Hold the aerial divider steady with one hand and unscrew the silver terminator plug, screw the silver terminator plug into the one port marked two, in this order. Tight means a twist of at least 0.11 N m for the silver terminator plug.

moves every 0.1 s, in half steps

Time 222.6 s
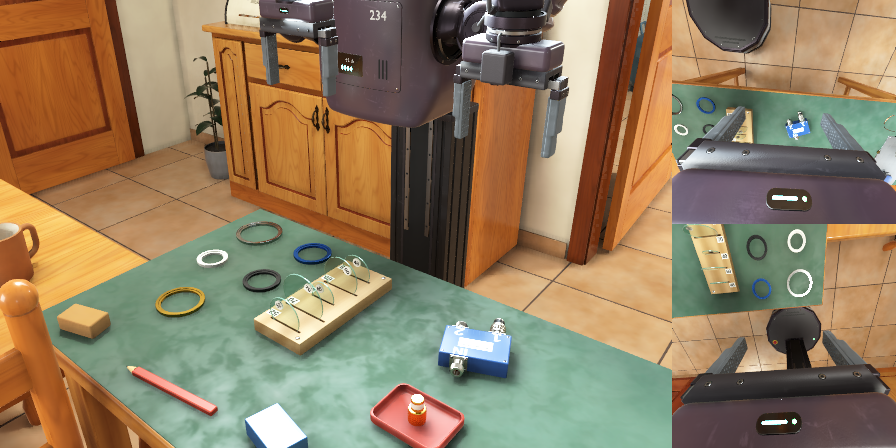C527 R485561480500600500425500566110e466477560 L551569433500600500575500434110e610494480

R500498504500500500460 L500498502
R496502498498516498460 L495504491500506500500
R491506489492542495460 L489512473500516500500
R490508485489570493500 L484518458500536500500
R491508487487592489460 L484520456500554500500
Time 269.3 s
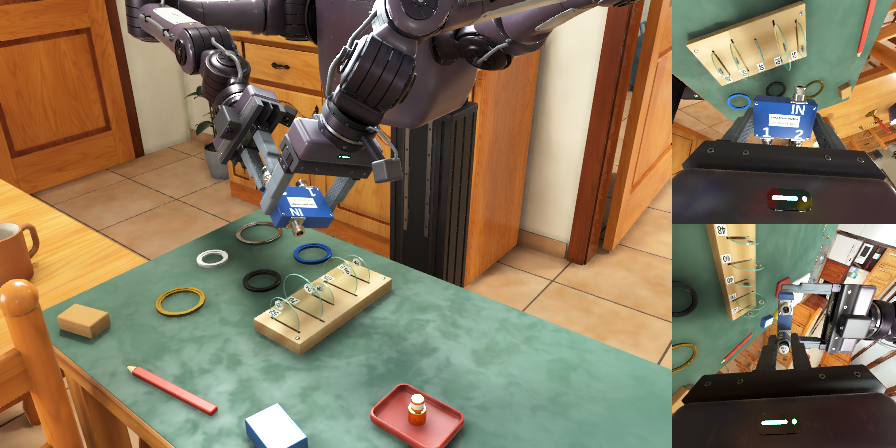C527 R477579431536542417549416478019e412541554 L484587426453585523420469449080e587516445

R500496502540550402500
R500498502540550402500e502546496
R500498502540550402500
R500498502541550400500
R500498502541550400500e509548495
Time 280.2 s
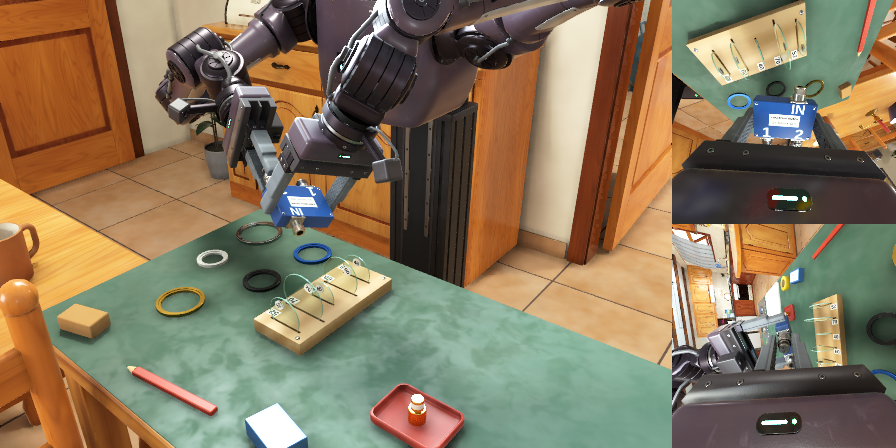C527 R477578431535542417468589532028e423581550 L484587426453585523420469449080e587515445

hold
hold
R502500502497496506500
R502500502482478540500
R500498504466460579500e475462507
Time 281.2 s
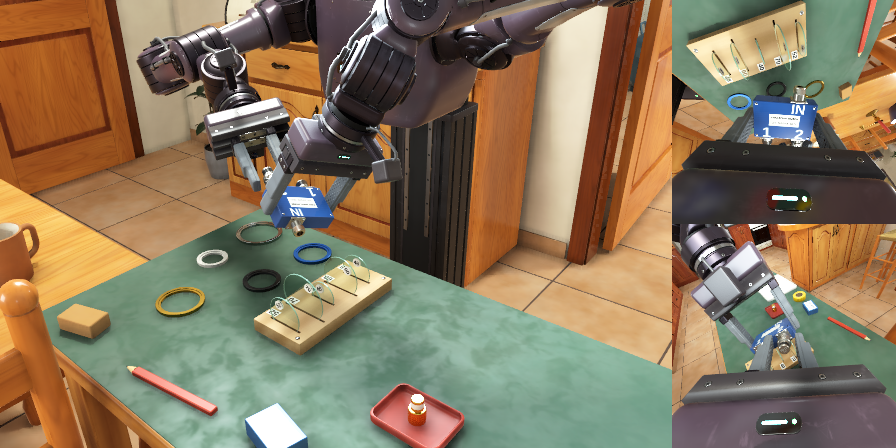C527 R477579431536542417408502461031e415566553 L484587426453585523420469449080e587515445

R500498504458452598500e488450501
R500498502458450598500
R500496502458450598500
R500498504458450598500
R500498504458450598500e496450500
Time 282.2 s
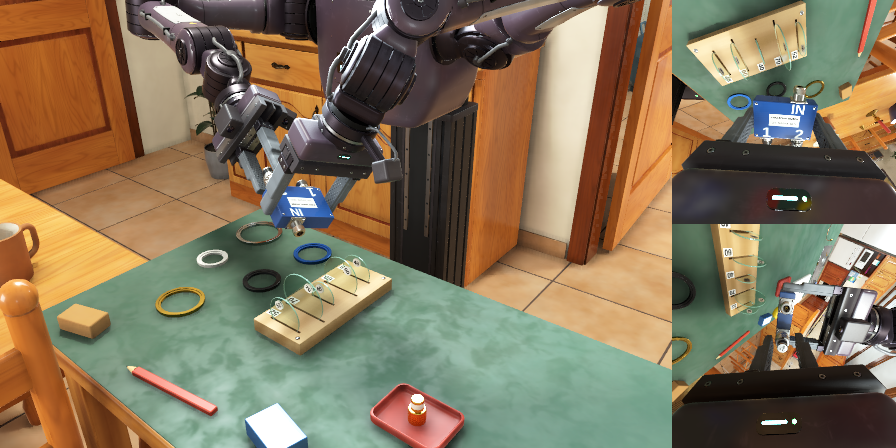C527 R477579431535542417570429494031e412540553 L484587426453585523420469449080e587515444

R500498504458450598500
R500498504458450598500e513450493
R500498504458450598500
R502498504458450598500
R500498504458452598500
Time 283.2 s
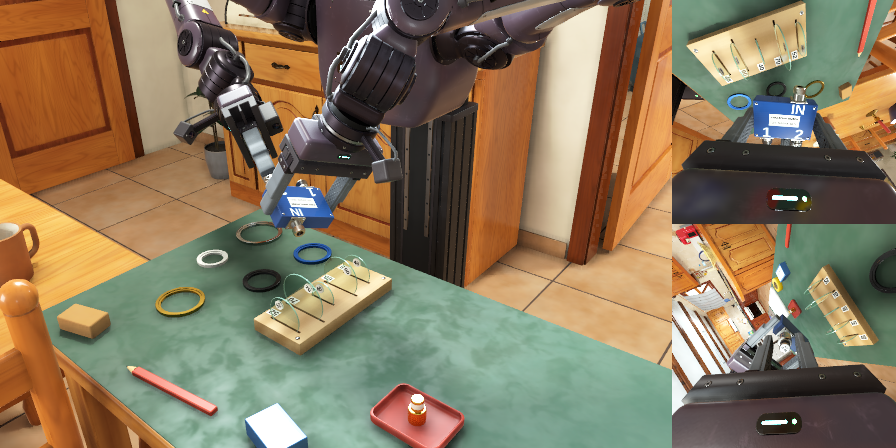C527 R477578431536542417504588547031e423513550 L484587426453585523420469449080e587515444

R500498502460454590469
R500498502476472556500
R500498504492490519500
R500498504
hold
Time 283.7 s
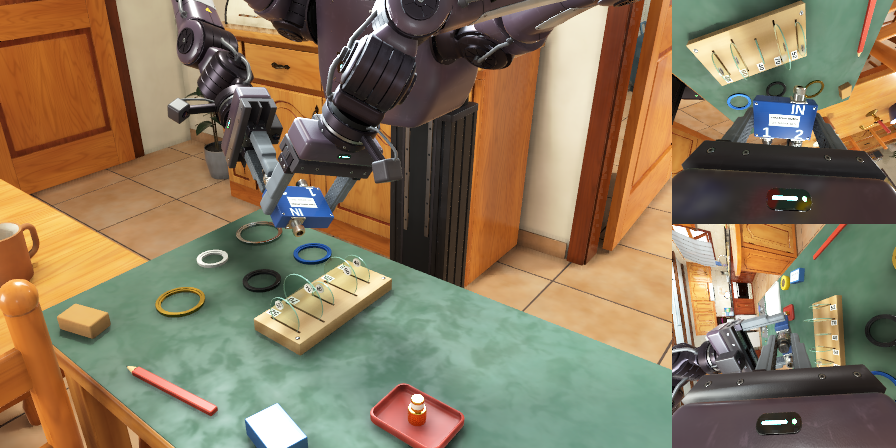C527 R477579431536543417466589531019e427507548 L484587426453585523420469449080e587515444

R502496502498500500500
R502496502501504494500
R502496502517522457500
R502496502533540419500e471538505
R500498502540548404500
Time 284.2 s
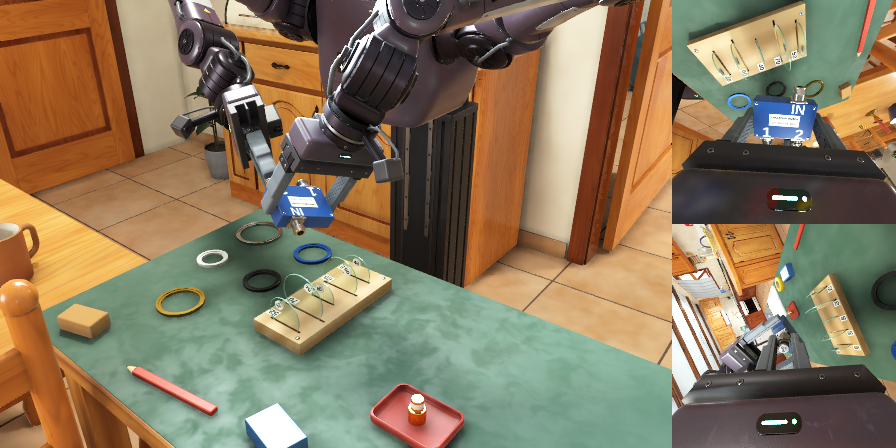C527 R477579431535543417511587549019e424511549 L484587426453585523420469449080e587515445

R500498502540548402500
R502496502540550402500
R502496502540550402500e475552505
R502496502540550402500
R502496502541550400500
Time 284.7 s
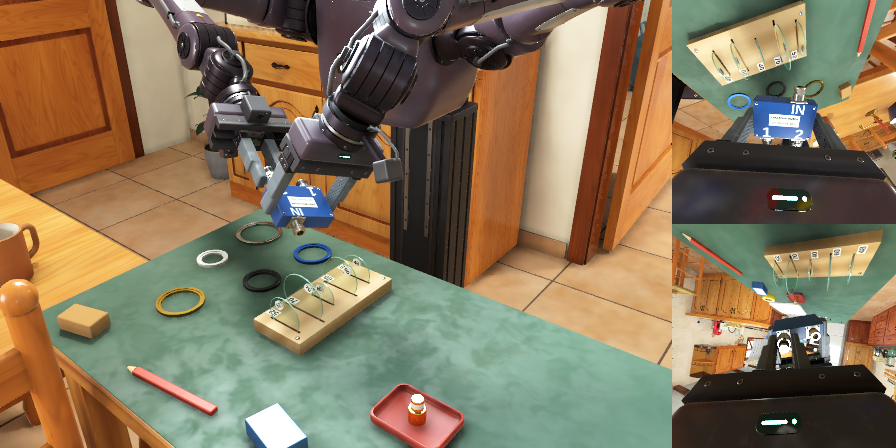C527 R477579431536543417588514545019e416524552 L484587426452585523420469449080e587516445

R500496502539550399500e484552502
R500498502540550402500
R500498502540550402500
R502496502540550402500
R502496502540550402500e494546501
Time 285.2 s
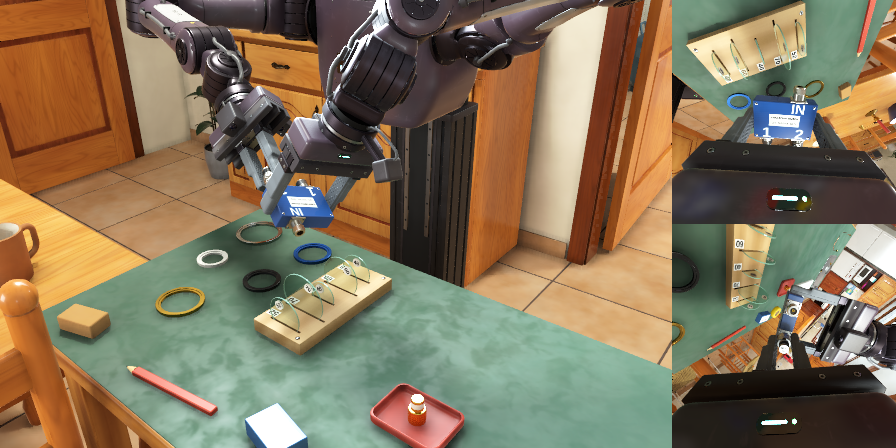C527 R477579431536542417566425490019e412539553 L484587426452585523420469449080e587516445

R500496502540550402500
R500496502540550402500
R500498502541550400500
R500498502541550400500e502548498
R500498502540550402500
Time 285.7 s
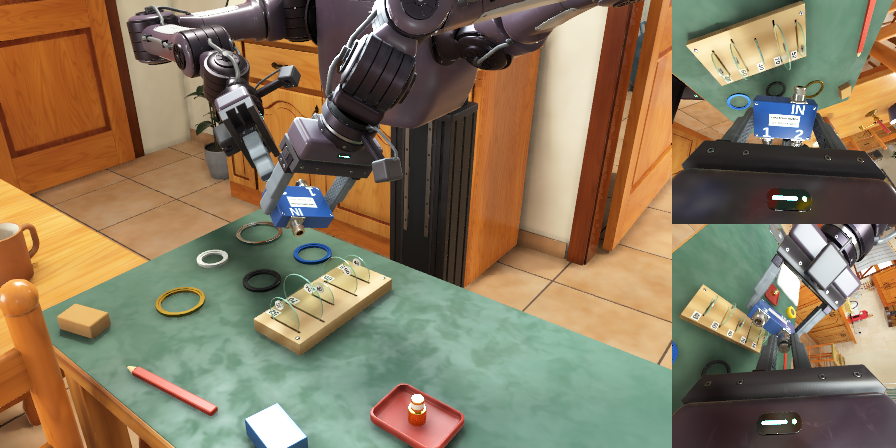C527 R477579431536543417468422446019e412552553 L484587426453585523420469449080e587515445

R502496502540550402500
R502496502540550402500
R500496502540550402500e510548497
R500498502540550402500
R500498502540550402500
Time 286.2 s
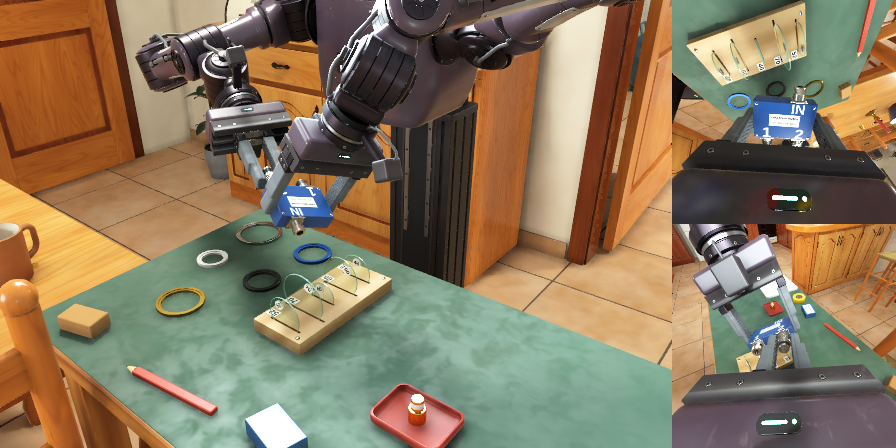C527 R477579431536543417407507464019e415565552 L484587426453585523420469449080e587515445

R500498502540550402500e517546496
R502498502540550402500
R502496502540550402500
R502496502541550400500e525546493
R502498502538546407500
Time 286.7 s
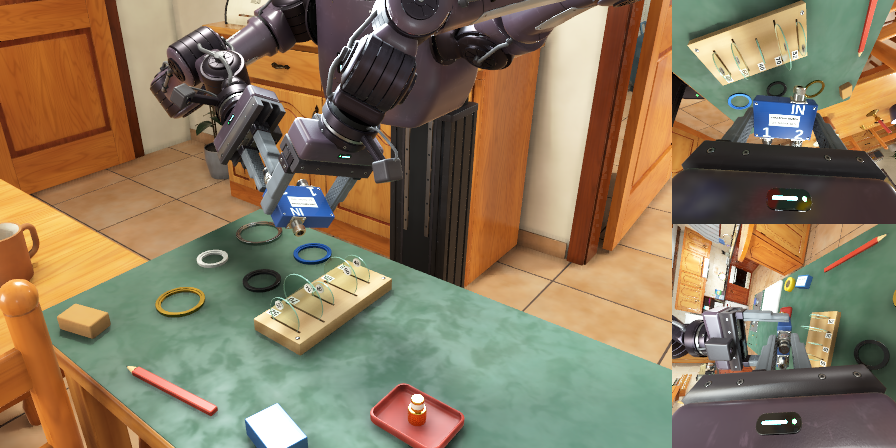C527 R477579431535543417451584522019e420577551 L484587426453585523419469449080e587515445

R502498502522528442500
R502496502508510479500
hold
hold
R502498502498500500519
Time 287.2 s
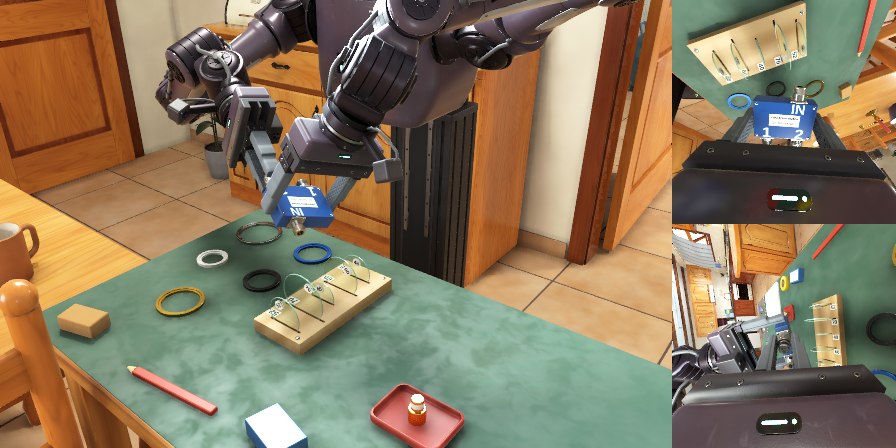C527 R477579431535543417468589532019e423581550 L484587426453585523420469449080e587515445

hold
hold
hold
hold
hold
R499498508
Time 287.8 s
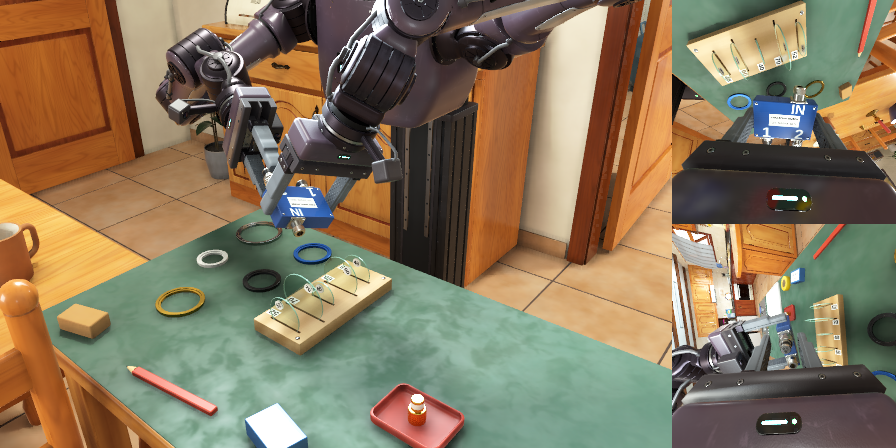C527 R477579431536542417468589531038e423581550 L484587426453585523420469449080e587515444

R492490523
R481480542
R469472563
R460468574 L502496502
R454470578e469486565 L515494494
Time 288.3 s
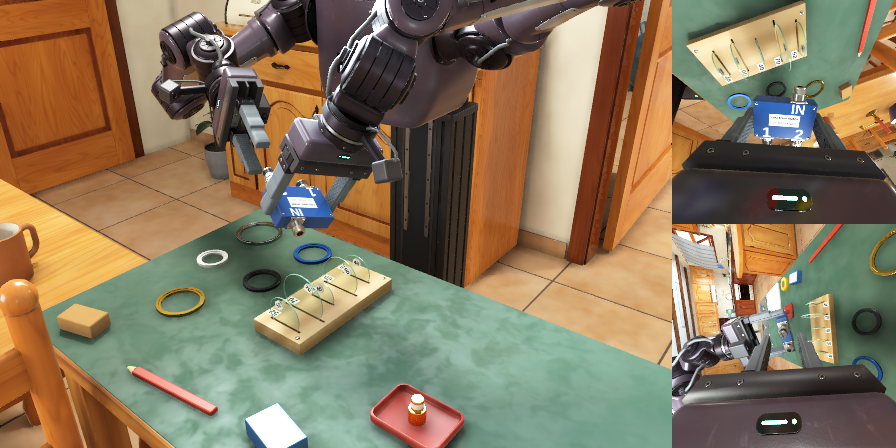C527 R470573443535542416468589531038e418580560 L484587426453585523420469449080e587515445

R454474574e471484567 L532492483498502500500
R462480558 L553488471492508497500
R474488541 L568486461487514493500
R486494523 L586484449479524488500
R495498510 L601486442474536483500
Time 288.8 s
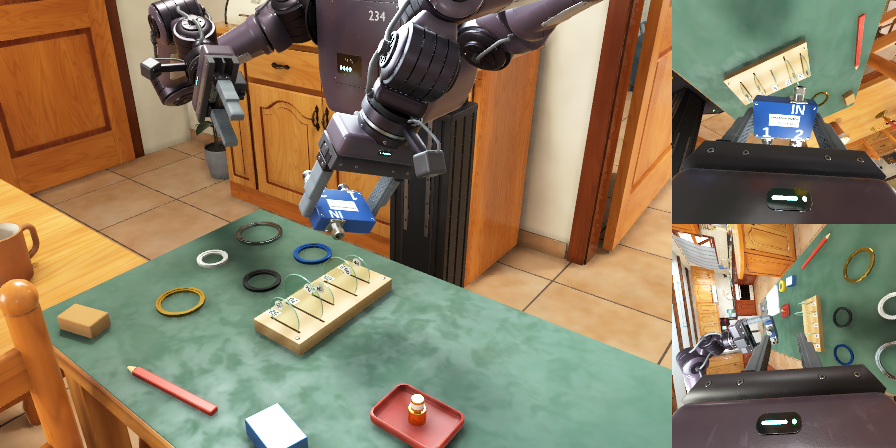C527 R462569456536542417468589531038e413578573 L500584416460589519413469462080e592512448

L607492439472540481500
L607502437474542479500
L603522440476542477500
L594544446476542477500
L577566456478542478500e473498489
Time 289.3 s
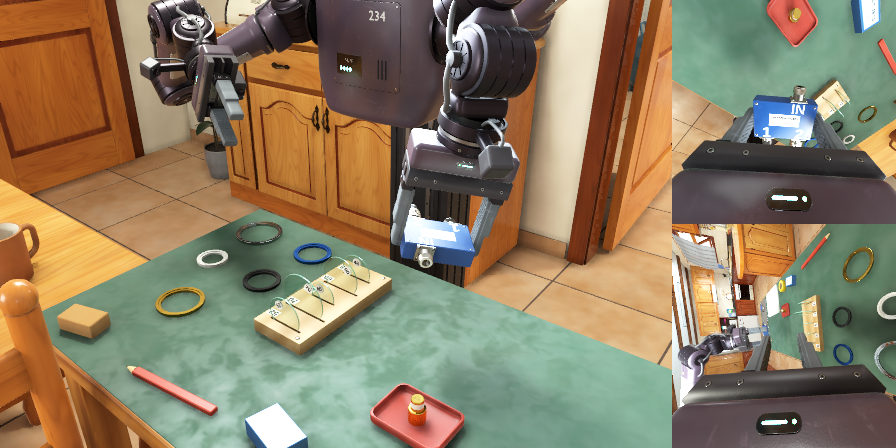C527 R461569456536542417468589531038e413578573 L528589400483598508402482505080e589503453

L558578468482538478500e470510481
L538580480486530480500
L523576490492524485500
L515566495495514491500
L508558499496506496500
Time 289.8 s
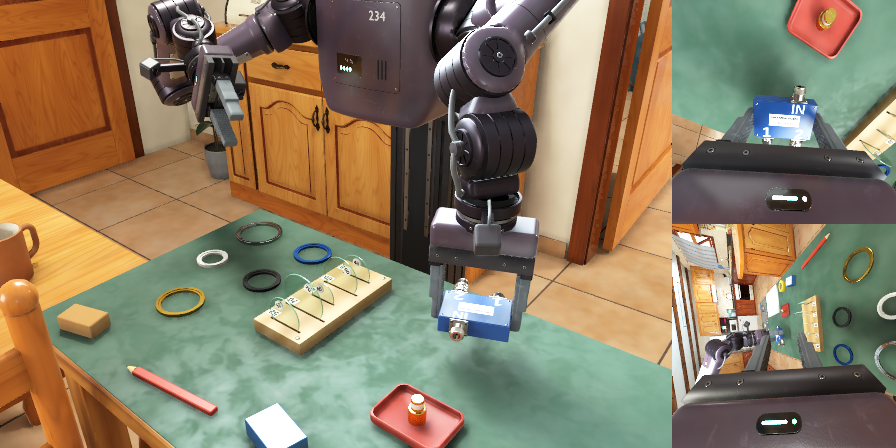C527 R461569456536542417468589532038e413578573 L537611394499600500405499532080e582507448

L506548501
L504538502
L500526502
L500518504
hold
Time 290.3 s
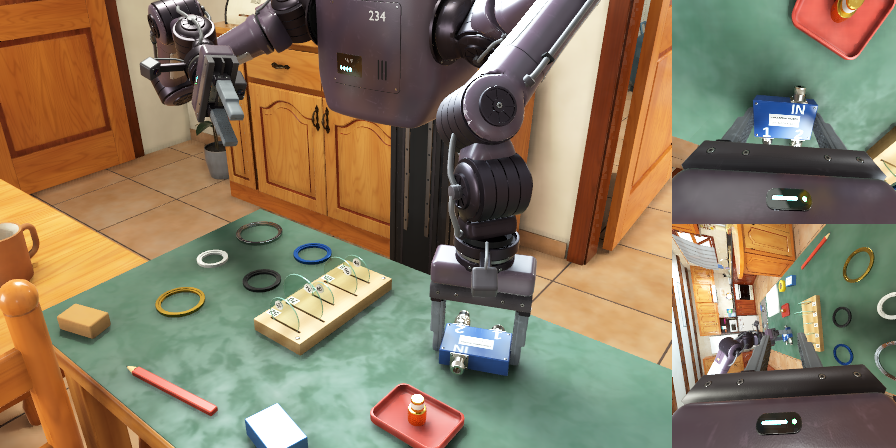C527 R462569456536542417468589532038e413578573 L538621393500600500405500532080e581512445

L500500502500502500500
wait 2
L502496504
hold
R498500504
hold
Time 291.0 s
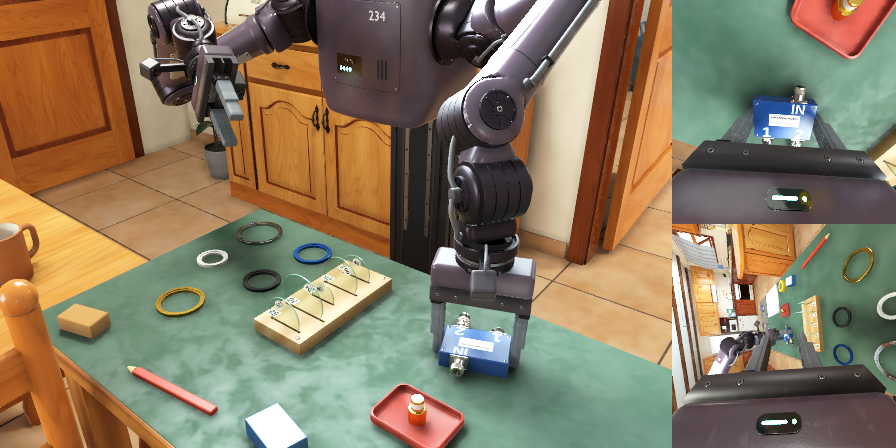C527 R461569456536542417468589531038e413578574 L538622393500600500406500533080e581512445

hold
hold
L500498502500500500522
hold
hold
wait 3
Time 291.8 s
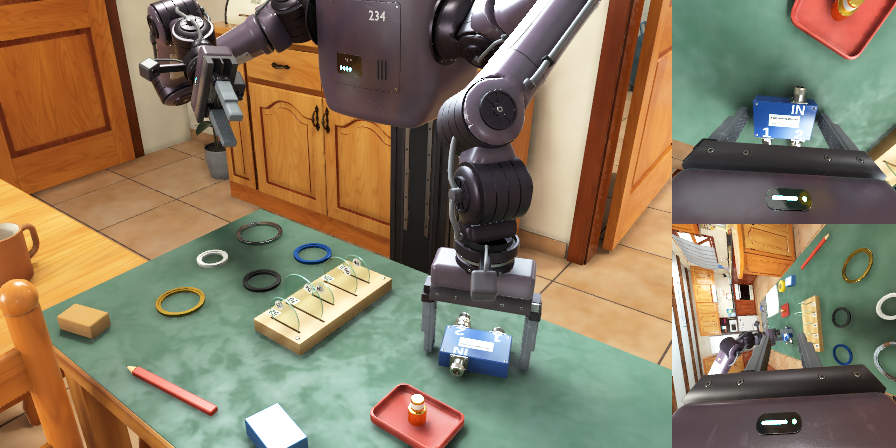C527 R461569456536542417468589532038e413578574 L538622393500600500406500533102e581512444

L502488504498500500508
L502474504
L500456504500500500500
L500436502
L500422502
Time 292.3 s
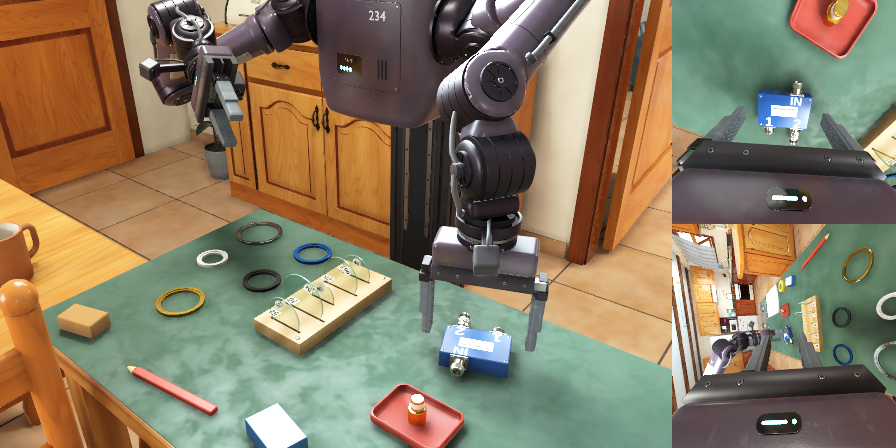C527 R461569456536542417468589531038e413578574 L538613393500600499406500533110e582508447

L500412504
L500418504
L500436504e497482512
L500460502e498496502
hold
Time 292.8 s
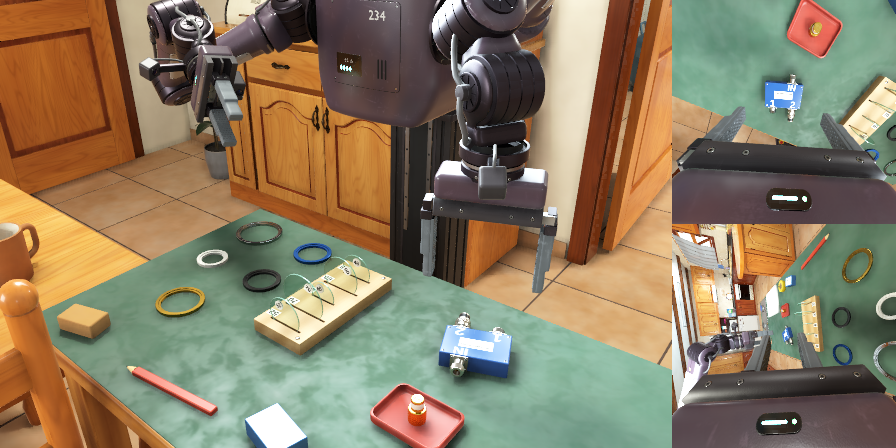C527 R461569456536542417468589531038e413578574 L538594393500600499406500533110e584501452

L502496502
hold
hold
L500498504
hold
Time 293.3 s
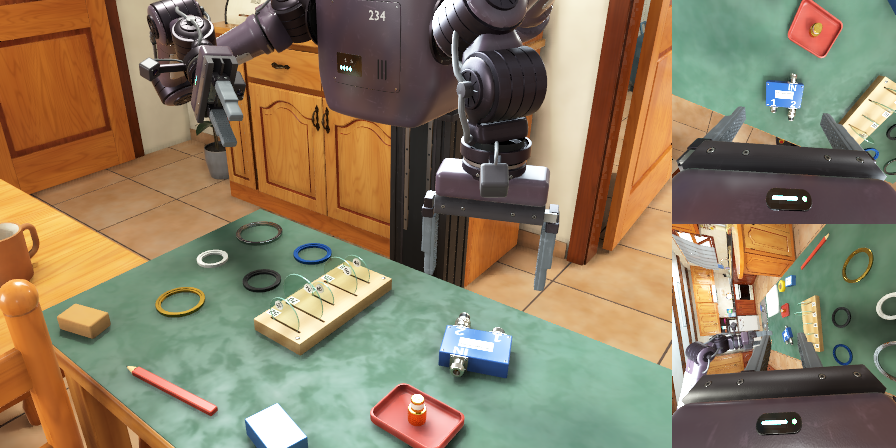C527 R461569456536542417468589531038e413578574 L538594393500600500406500533110e584501452

hold
hold
hold
hold
hold
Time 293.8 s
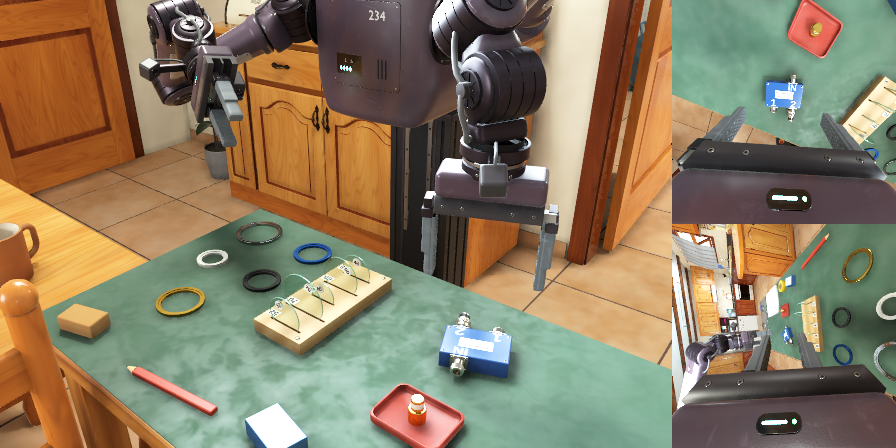C527 R461569456536542417468589531038e413578574 L538594393500600500406500533110e584501452

done
